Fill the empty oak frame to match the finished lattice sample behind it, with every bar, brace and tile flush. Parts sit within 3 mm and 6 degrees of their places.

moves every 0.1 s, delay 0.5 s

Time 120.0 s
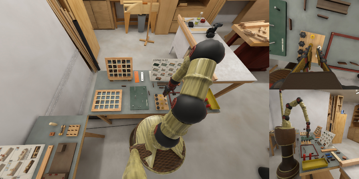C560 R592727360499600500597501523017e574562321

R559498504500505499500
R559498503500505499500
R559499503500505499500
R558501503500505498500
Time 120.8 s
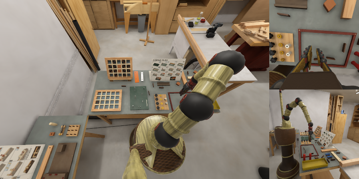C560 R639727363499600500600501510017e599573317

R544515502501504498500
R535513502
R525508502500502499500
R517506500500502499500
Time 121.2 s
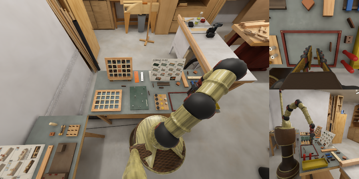C560 R664733364499600500600501503017e610584317

R509504500
R503503499
R499501499
hold
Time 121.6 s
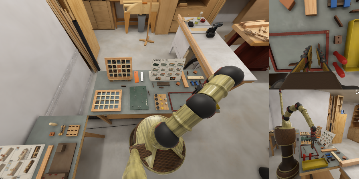C560 R677739365499600499600501499017e618595317

hold
hold
hold
hold
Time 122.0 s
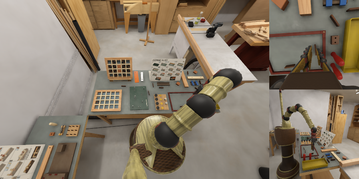C560 R679740365500600500600500498017e620598317

R498498499
R497498498
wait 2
R499498499
hold
R499499498
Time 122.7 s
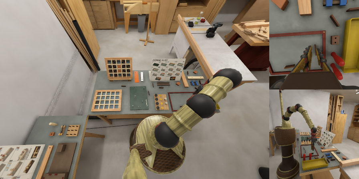C560 R679740365500600500600500498017e620597318

R502505493500498500500
R505513486500495500500
R505518485500495500500
R504517488501496500500
R502515494
R500515497
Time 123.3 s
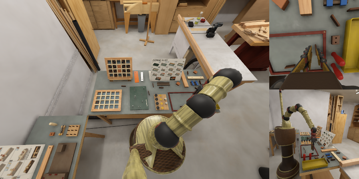C560 R679741364500600500600500499017e620598317

R499511499
R498508499
hold
hold
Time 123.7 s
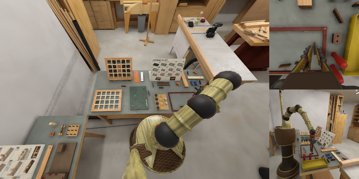C560 R681749360499600500600501505017e623603316

R500497499
hold
hold
R499498499500500500483
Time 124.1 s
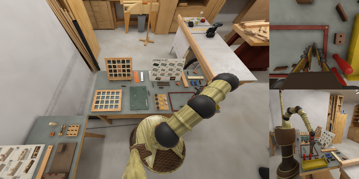C560 R681753360500600500600500505017e624606317

hold
hold
hold
hold
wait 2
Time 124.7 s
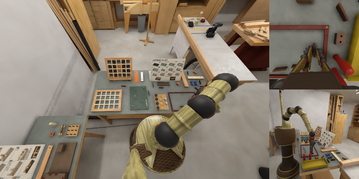C560 R681753360500600500600500505017e624606317

hold
R499494499
R499485499
R498473498
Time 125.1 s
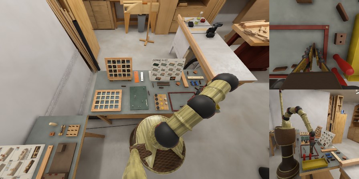C560 R681753360500600500600500505008e624606317

R495462498
R485457497500502500500
R470459496499503500500
R456466494499504501500
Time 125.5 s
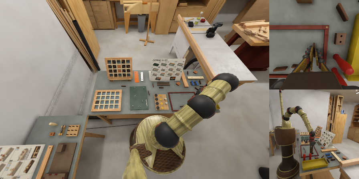C560 R681751360500600500600500505007e623604316

R449471494500505501500
R446475493500505501500
R445479493500505501500
R443484493499505501500
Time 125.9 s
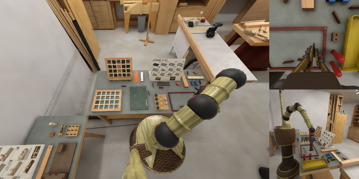C560 R673735359501600500600499502007e617590314

R442491493499505502500
R441496493500505501500
R441499493500506501500
R440498492500506501500
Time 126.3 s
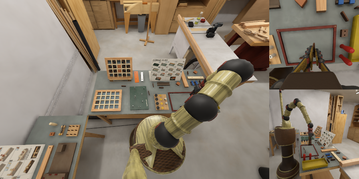C560 R655726357501600501600499496007e605574312

R441498492500505501500
R441499492500505502500
R441499493500506502500
R441499493500506501500
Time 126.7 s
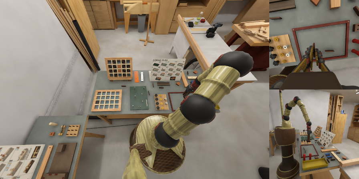C560 R632724355501600500599499489007e593566313

R441499493500505501500
R441499493500505501500
R441498493501505501500
R441498493501506501500
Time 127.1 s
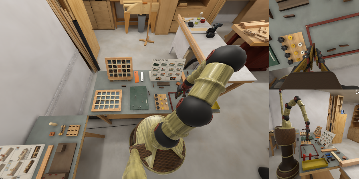C560 R609724353500600500598500481007e582561313

R440499492500506502500
R441499493500506502500
R441499493500505502500
R441499493500505501500
